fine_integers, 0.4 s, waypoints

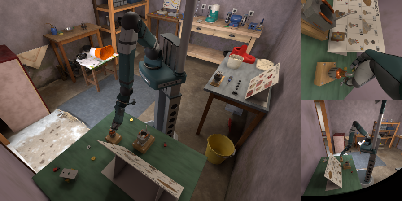R 454 288 139, 50 -16 -85, 29 96 0, 21, tips 15 22 124, 15 72 125, 6 44 74. Base. Camera 508 912 883, -33 -67 -67, -91 42 2
45350,28818,13947,3819,25603,-1141,2105,1501,2169,12412,1541,7196,12506,640,4351,7444,0,0,0

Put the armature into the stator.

46395,28494,11622,4042,25574,-1207,2110,1513,2109,12416,1536,7210,12506,637,4352,7456,-2,1,-4
